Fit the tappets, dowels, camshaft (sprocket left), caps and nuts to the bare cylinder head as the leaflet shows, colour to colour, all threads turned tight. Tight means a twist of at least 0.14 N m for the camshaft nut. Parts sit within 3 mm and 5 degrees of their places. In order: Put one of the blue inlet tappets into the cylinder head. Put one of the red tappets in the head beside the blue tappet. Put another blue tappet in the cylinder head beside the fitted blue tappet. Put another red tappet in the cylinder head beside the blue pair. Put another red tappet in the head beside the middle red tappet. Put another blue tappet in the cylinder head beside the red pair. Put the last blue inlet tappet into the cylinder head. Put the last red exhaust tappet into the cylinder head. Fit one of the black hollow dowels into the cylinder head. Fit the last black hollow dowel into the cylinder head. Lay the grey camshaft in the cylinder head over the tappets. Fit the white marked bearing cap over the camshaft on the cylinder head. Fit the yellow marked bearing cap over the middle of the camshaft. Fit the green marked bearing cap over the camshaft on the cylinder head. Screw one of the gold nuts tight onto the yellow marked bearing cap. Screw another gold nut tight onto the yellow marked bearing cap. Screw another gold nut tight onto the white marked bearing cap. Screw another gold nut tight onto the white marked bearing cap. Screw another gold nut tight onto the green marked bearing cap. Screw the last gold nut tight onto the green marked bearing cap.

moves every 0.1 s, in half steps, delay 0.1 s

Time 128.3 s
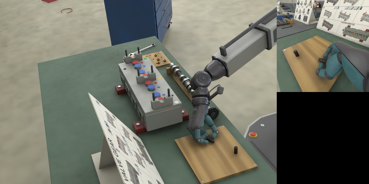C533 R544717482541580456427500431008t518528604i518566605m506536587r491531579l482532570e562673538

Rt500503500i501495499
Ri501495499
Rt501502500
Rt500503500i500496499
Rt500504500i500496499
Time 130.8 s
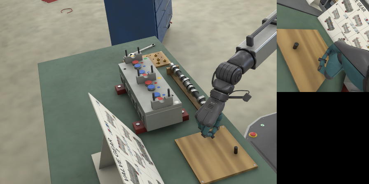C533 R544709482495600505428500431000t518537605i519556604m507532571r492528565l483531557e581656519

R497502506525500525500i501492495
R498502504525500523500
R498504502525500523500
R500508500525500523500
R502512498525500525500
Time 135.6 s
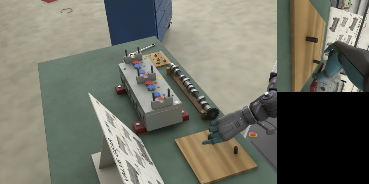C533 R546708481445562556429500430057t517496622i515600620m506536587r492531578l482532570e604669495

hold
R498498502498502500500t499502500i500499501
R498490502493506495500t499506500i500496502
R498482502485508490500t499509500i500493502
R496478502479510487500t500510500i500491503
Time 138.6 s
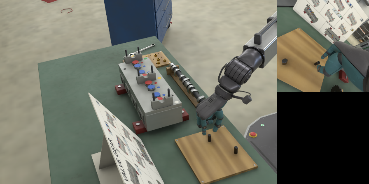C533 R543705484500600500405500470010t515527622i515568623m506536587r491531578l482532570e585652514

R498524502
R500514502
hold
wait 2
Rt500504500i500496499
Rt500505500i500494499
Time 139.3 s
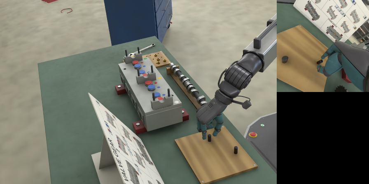C533 R543709484500600500405500470010t515527622i515567623m506536587r491531578l482532570e585656514

Rt500505500i500496499
Rt500504500i500501500
Rt500504500
Rt500504500
Rt500504500i500502500
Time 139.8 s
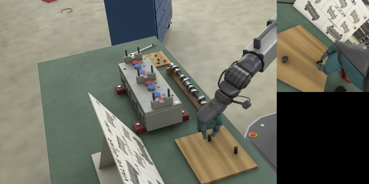C533 R543709484500600500405500470002t515534622i516564622m506536587r491531578l482532570e585656514

Rt500504500
Rt500504500
Rt500504500i500502501
Rt500504500i500507501
Rt500504500
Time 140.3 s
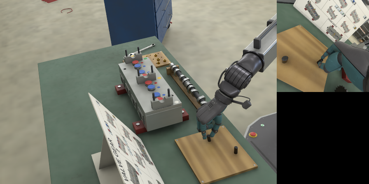C533 R543709484500600500405500470000t515539622i516567623m506536587r491531578l482532570e585656514

Rt500504500
Rt500502499i500494500
Rt500505498i500490499m500498496r500499497l501500498
Rt500504499i500493499m500499499r501500500l500501501
Ri500494499
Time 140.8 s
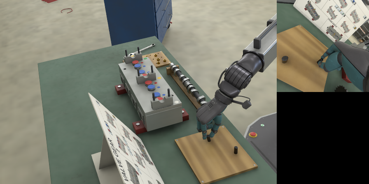C533 R543709484500600500405500470000t516541622i515565623m506537586r491531577l482532569e585656514

Rt500503498i500497499l500500501
Rt501509496i501493499m500498497r500499497l501499498
Rt501513494i501490498m500498496r500499496l502499496
R498496500m500498496r500499496
R498490500m501498496r500499496l502500496
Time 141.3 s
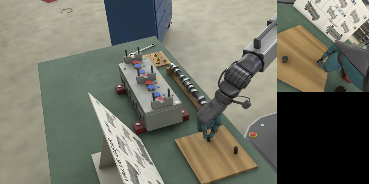C533 R543709484500600500405500470000t516541622i516563622m506536585r492531575l482531567e585656514

R498480502i502490498m501498496r500499496l502500496
R497470506m500498496r500499496
R491458511m500498496r500499496l501499496
R484444518m500498496r500499496l500499496
R481432528t500511496i500493499m500498496r500499496l500499496
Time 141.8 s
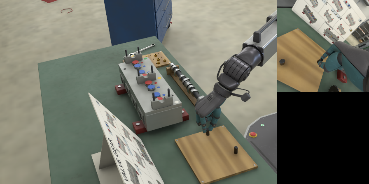C533 R542701485500600500405500470000t516541622i516563622m506535583r492529570l484531561e584650515

R476420535t500507497i500496499m500499496r500499496l500500498
R469418541i500497499m501499496r499500497l500501500
R464420544m501499496l500501502
R459430554t500508497i500495499m501499496r499501499
R454442565i501494499m500499496r500501498l501500501
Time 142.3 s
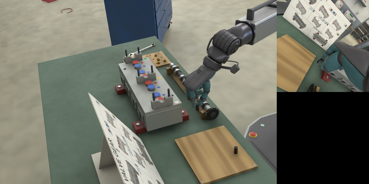C533 R534679496500600500405500470000t516541622i516563622m507534579r492529567l483531559e579632523

R447462570t500509497m500499496l501500500
R442480578i501493499m500499496r500500497l501500499
R443496576t501511496i501492498m500499496r500500496
R449506568t501512495i501490498m500499496l500500499
R459514556m500499496
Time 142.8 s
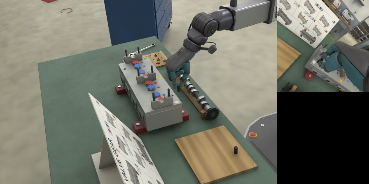C533 R519672515500600500405500470000t515541622i516563622m507533574r492529565l483531558e567625539

R471522539
R483526524t502512495i502489497m500500498
R490526513t501511496i501491498m500500498
R495520507t501507498i501495499m500500499
R498510504t501505498i500496499m500500502r499501500l501500503
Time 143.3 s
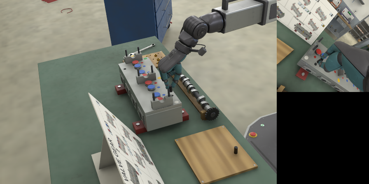C533 R514679523500600500405500470000t515542622i516563622m507533571r492529564l483531557e561630547

Rm500500504r499501502l501500504
Rm500500504l501500504
Rm500500503r500500502l501500504
R502506502498500504500
R509516505493500509500
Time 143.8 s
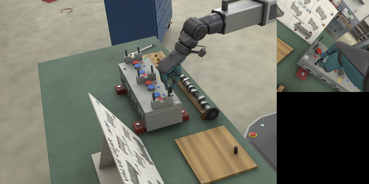C533 R514680523500600500405500470000t516542622i515564622m507533574r492530568l483531560e561631548

R509518507491500509500
R503514506495500505500
R498510504
R496506502
R496506502
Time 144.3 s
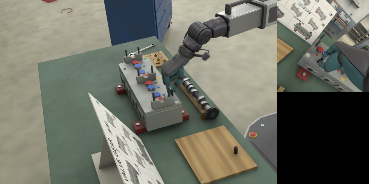C533 R515683524494600496405493470000t516542622i515564622m507533574r492530569l483531561e565636550

R498508502
R500512502
R500514500
R500510500
hold
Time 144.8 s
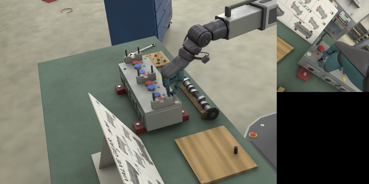C533 R515686524494600496405493470000t516542622i515564622m507533574r492530569l483531561e565638550

hold
hold
Rt500503499i500498500r500500499l500500501
Rt499500500i500499500m500500499r500500499l500500499
Rt500499500i500501500m500500501r499500500l501500500
Rt500499500m500500501r499500500l501500500
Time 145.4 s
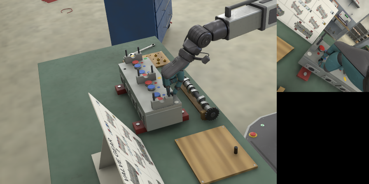C533 R515686524494600496405493470000t515541622i515565623m507533574r492530569l483531561e565639550

Rt500499500i500501500m500500501r500500501l500500501
Rt500499500i500502500r501500500
Rt500495500i500504500
Rr500500499
Ri500502500
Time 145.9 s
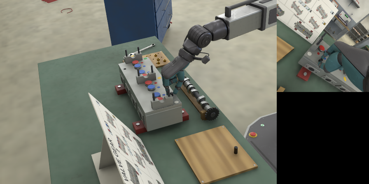C533 R515686524494600496405493470000t515538622i516568623m507533574r492530569l482530561e565638550

R498498502t500495500i500502500m500501503r499500503l500500504
R498490502t500492500m500502505r499501506l500500505
R500478502m500502509r499501507l500500505
R500468500r500501503l500500504
R502460496t500498500i500499500m499501506r500501503l500501502
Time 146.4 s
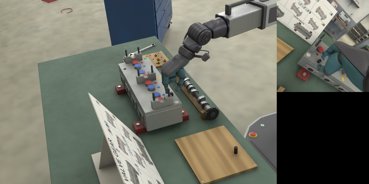C533 R515683524494600496405493470009t515529622i516570623m507535581r491530576l482530566e565636550

R507460491500500498500i500498500m499501503l500501502
R514464482m500501503l500501502
R527474463m500501502l500501503
R543484445500500498500i499499500
R555490432502500498500l500501502
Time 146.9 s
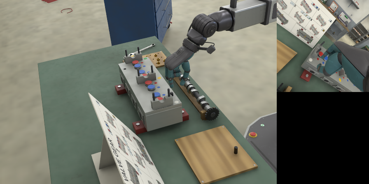C533 R520674517495600496405494470010t515528622i516568623m506536587r491531578l482531569e568628546

R560494423
R562498421500500498500
R562500421
R562500419500500498500
R564500421502500496500
